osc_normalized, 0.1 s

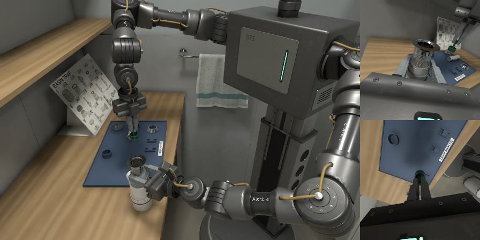R 506 -248 190, 0 0 -100, -100 0 0, 7. L 583 -66 148, 37 -92 -14, -93 -38 1, 47. Base. Camera 815 502 729, -48 -69 -54, -81 58 -2

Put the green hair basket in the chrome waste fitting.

[0.032, 0.135, 0.087, -0.002, 0.000, 0.057, 0.92, 0.000, 0.000, 0.000, 0.000, 0.000, 0.000, 0.31, 0.000, 0.000, 0.000]
